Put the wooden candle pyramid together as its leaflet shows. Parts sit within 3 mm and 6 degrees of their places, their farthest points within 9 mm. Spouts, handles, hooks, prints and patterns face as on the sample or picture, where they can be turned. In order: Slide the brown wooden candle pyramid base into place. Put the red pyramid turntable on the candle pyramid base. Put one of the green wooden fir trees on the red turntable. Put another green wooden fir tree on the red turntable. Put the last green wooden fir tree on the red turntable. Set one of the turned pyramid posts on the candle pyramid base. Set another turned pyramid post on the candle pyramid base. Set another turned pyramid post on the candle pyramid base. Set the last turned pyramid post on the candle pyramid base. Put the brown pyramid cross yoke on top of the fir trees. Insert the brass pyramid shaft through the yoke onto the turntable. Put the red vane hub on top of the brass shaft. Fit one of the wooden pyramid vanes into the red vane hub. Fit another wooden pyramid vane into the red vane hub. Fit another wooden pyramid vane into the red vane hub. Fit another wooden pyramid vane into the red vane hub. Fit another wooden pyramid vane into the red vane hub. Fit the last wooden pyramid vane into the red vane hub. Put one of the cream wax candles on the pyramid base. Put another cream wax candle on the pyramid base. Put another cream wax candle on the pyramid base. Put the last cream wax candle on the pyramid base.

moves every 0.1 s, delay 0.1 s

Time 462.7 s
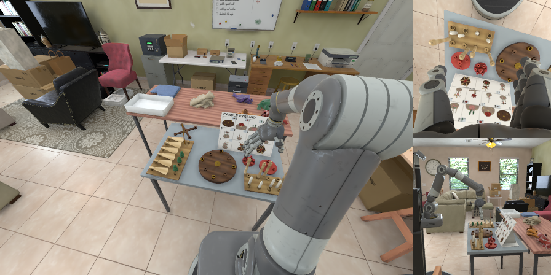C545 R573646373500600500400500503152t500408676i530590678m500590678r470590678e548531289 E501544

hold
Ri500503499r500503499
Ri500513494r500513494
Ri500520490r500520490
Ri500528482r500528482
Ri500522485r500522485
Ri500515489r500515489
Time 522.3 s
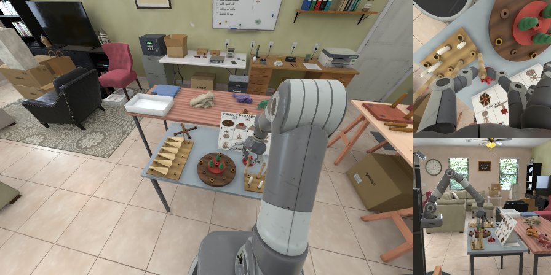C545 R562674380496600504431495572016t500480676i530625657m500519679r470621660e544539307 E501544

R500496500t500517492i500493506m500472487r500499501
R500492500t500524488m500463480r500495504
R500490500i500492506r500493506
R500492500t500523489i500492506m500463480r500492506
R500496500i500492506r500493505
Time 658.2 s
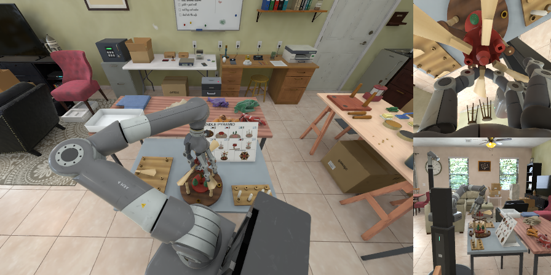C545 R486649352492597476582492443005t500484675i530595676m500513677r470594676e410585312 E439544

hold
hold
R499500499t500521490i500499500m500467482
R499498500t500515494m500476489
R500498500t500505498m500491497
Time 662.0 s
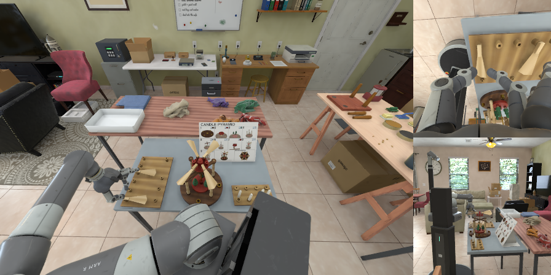C545 R388689336522597505507494600020t500477676i530625657m500521678r470624657e403612239 E439544

R493525500e499520498
R498517501
R500509501
R501503501500500501500
hold
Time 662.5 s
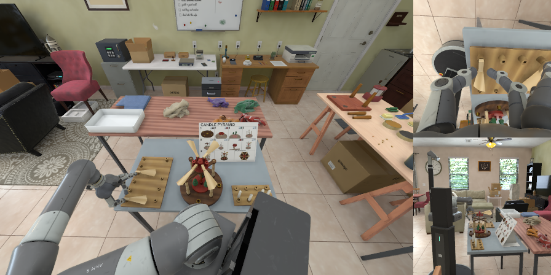C545 R386698336521598506503494600020t500477676i530625657m500521678r470624657e402619239 E439544

R501499500
hold
hold
R500506500
R500512501t500503500m500495500
R500514501t500504500
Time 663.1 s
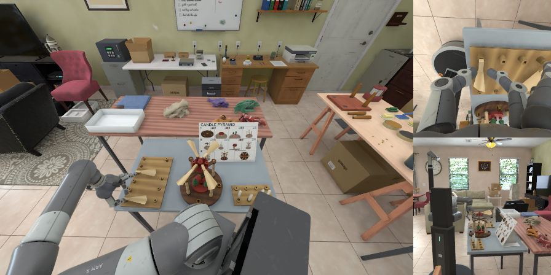C545 R386700336521598506503494600020t500477676i530625657m500521678r470624657e402621239 E439544

R500512500m500494500
R500507500t500504501m500494500
Rt500504501m500494500
Rt500499500m500494500
R500499500t500505498i500499501m500492497
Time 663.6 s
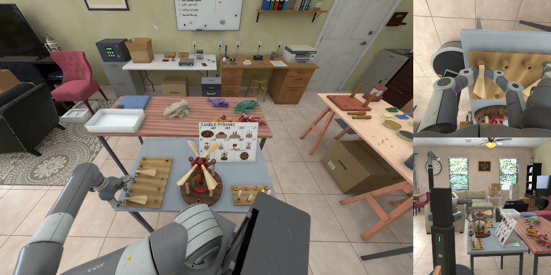C545 R386704337521598506503494600009t500481677i530625657m500514679r470624657e402623240 E439544

R500494500t500515493i500494505m500478489r500494505
R500487500t500524488i500493506m500467480r500493506
R500485499t500526487i500492506m500465478r500492506
R500487500t500526488i500492506m500464479r500492506
R500492500t500525488i500492506r500492506
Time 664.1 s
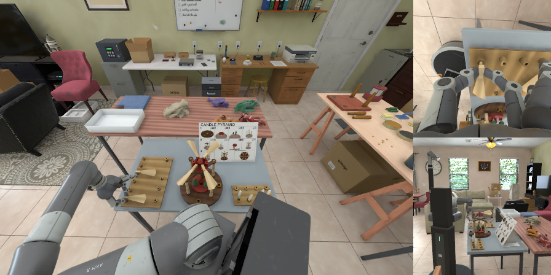C545 R386699336521598506503494600005t500483675i530618662m500511678r470618663e402619239 E439544

Ri500492505r500492505
Ri500492505r500492505
Ri500492505r500492505
R500498500i500492505r500492505e500503500
R500490500i500492505r500492505
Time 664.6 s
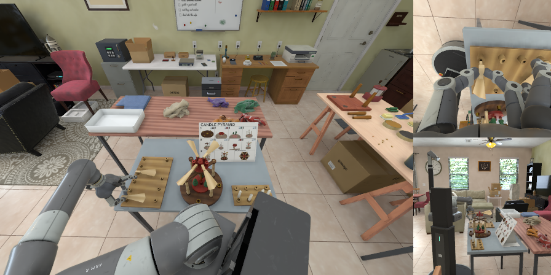C545 R386697336521598506503494600005t500483675i530606670m500511678r470606670e402618239 E439544

R500479500i500492504r500493503
R501465501
R503454501501501500500e504470500
R507449501i500497501r500498501e506468499
R513448502500501499500e507466501
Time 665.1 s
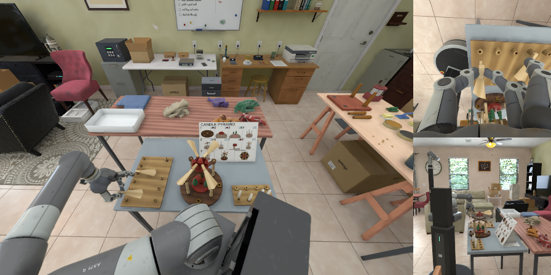C545 R387682337520598506503493600005t500483675i530596676m500511678r470596675e404608238 E439544

R519451504e508465502
R526454506e510465502
R533459507
R538465508500501499500
R543471509
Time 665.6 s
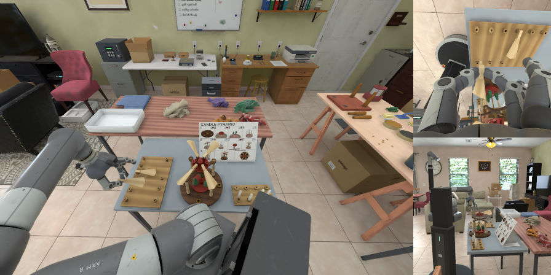C545 R401654339521598506505493600005t500483675i530594676m500511678r470595676e410585239 E439544

R547477509500501498500
R550482510e507483504
R550486510e505486506
R551489510e505485508
R552489510500501499500
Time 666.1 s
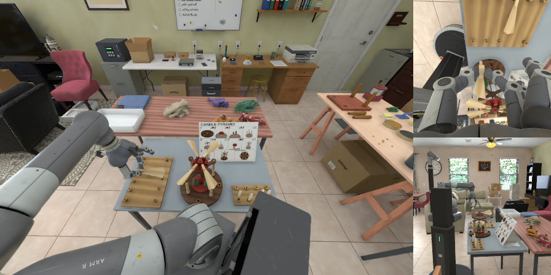C545 R428643344521597506506493600005t500483675i530594676m500511678r470595676e415574242 E439544

R552489511
R552489511501501498500
R551489511
R551489511e504485519
R552489511
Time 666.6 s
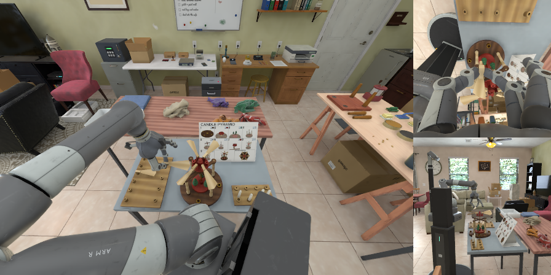C545 R457637350522597506507492599005t500483675i530594676m500511678r470595676e419564251 E439544

R552490511500501499500
R552491511
R552493511501501499500
R552497511
R550502510
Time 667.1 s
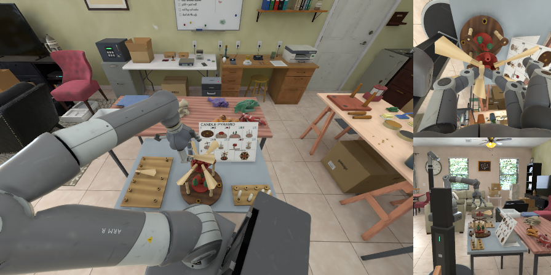C545 R486632355522597506509492599005t500483675i530594676m500511678r470595676e426552266 E439544

R540510509501500498500
R528517507
R514518503
R504516501
R500509501
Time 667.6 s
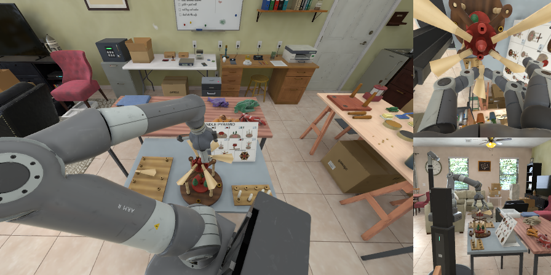C545 R502639358523597506509492599005t500483675i530594676m500511678r470595676e430548277 E439544

hold
hold
hold
hold
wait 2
R499501499
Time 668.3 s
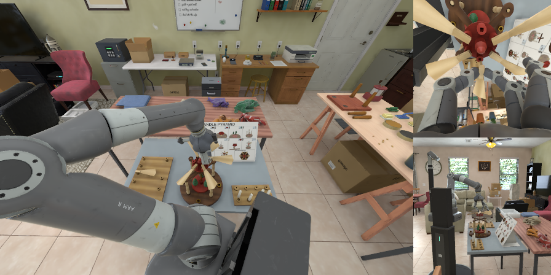C545 R502641359524597507508491599005t500483675i530594676m500511678r470595676e430548277 E439544

R498503499501501500500
R497503499
R498503499501500500500
R500504500
R501505500
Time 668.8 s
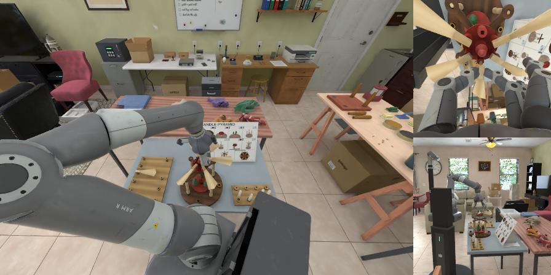C545 R501643358524597508509489599005t500483675i530594676m500511678r470595676e429549276 E439544

R501505500
R500504500
R499505500
R499507500
R499509500e496504503
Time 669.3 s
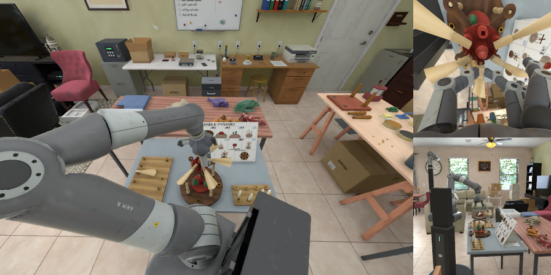C545 R501645358524597508509490599005t500483675i530594676m500511678r470595676e429549277 E439544

R499510500e496504504
R499509500e498501503
R500508500e500499503
R501505500
R501503500499500501500
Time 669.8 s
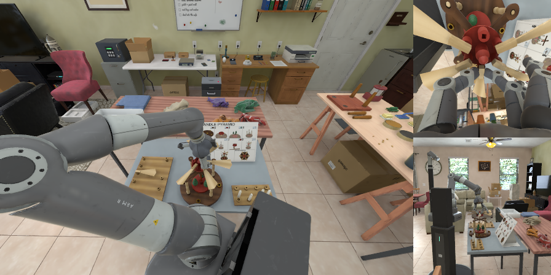C545 R501649358524597508509490599005t500483675i530594676m500511678r470595676e428549279 E439544

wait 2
R499503500
hold
Rt500522490m500466480r500499500
R499500500t500517493m500473486
R499498500t500512496m500481491
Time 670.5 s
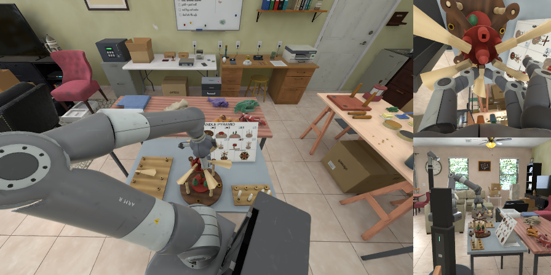C545 R501648359523597507509490599005t500483675i530594676m500511678r470594676e429549279 E439544

Rt500504499m500493498r500501500
Rt500500499m500501500
Rt500499500m500502500
R500500500t500497499m500502499
Rm500502499
hold
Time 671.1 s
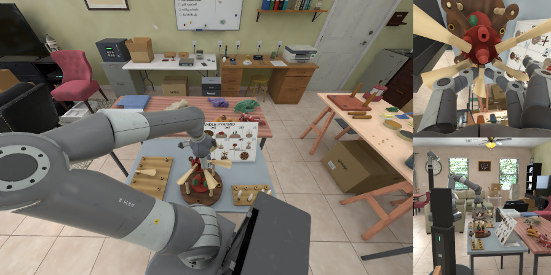C545 R501648358523597507509490599011t500480675i530594676m500515678r470595676e429549279 E439544

hold
R500499500t500501500i500513494m500503500r500512494
R500493500t500501501i500517491r500517491
R500485500t500498501i500517490m500505500r500517490
R498477501i500516489r500515490
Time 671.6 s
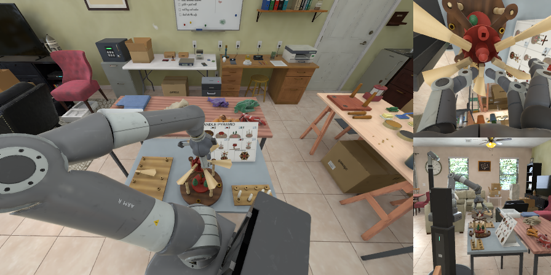C545 R501645358523597507509490599016t500479675i530609669m500518678r470610669e429549277 E439544

R493473501i500514489r500512491
R481477503499500500500i500511492r500510491
R469485506i500506495r500506494
R458497509r500504496
R453508509499499500500i500501499r500503497
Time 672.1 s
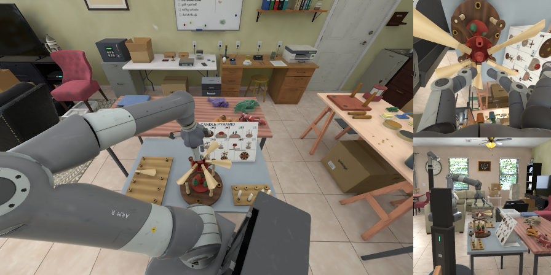C545 R488635361523597507509491599020t500477676i530624658m500521678r470619662e425552271 E439544

R453515509r500503497
R453519509500499501500e485516496
R454521509r500503497e485517498
R454523509500499501500r500503497e486517499
R455523509500499502500r500503497e486518500
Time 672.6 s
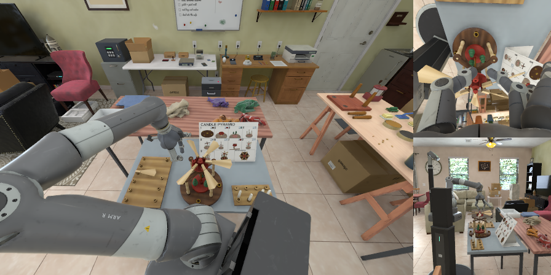C545 R465644366524597506507492599020t500477676i530624657m500521678r470617663e418560269 E439544

R455523508500499502500
R455523508r500505496
R455523509500499501500r500506495
R455522509e487520504
R455522509r500505496e487522504
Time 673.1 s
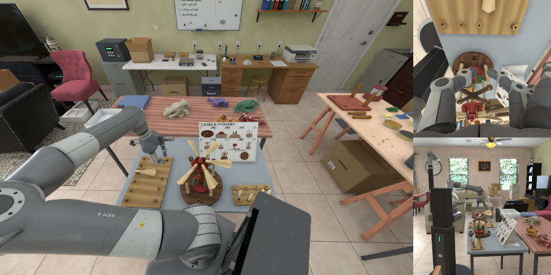C545 R437658371523597506506492600020t500477676i530624657m500521678r470618663e408573270 E439544

R455523509500499501500r500505496e487522505
R456523509r500505496e488522507
R456523509500499502500r500504496e489522507
R456524509
R457525509500499501500r500503497
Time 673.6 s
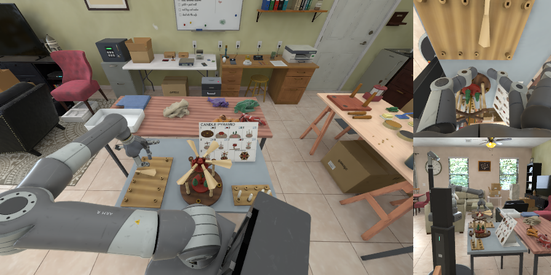C545 R414670375522597506505493600020t500477676i530624657m500521678r470622660e403584274 E439544

R458527508r500503497
R459530508501499502500e491528511
R463532508
R471534506500499501500r500503497
R480533505
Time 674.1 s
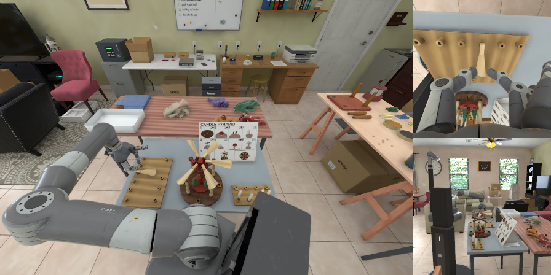C545 R391689380522597505503494600020t500477676i530624657m500521678r470620661e397601282 E439544

R491526503r500503497
R498517501r500503497
R501507501
R501502501501500501500r500503497
Rr500507494
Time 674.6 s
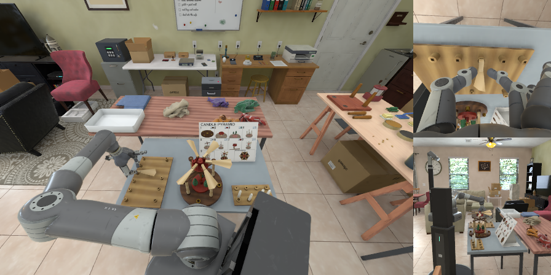C545 R388698380521598506503493600020t500477676i530624657m500521678r470618663e396606283 E439544

Rr500507494
hold
hold
R500506500e499506500
R500512500t500504500m500497500e498512500
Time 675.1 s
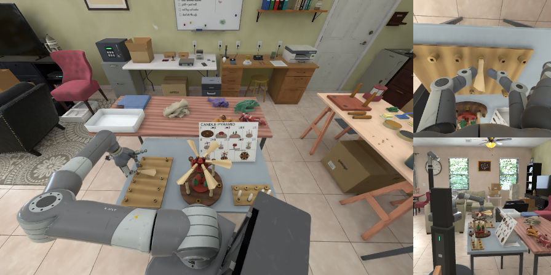C545 R388698380521598506503493600020t500477676i530624657m500521678r470625657e396607283 E439544

R500514500m500496500
R500512500t500505500m500496500
R500507500t500505500m500496500
R500502500t500504500m500496500
Rt500499500m500496500
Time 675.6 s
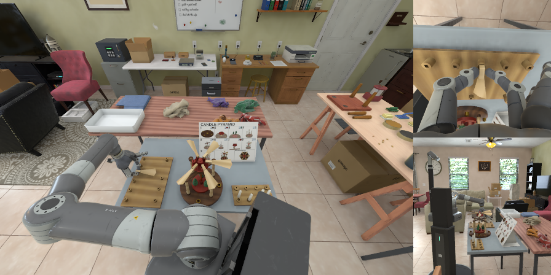C545 R388703380521598506503493600010t500483676i530624657m500516678r470625657e396611283 E439544

R500499500t500501500m500500501
R500494500t500509496i500497503m500487494r500498501
R500488500t500519492i500493506m500474487r500495504
R500485500t500525487m500464479r500492506
R500486500t500524488i500492506r500492506
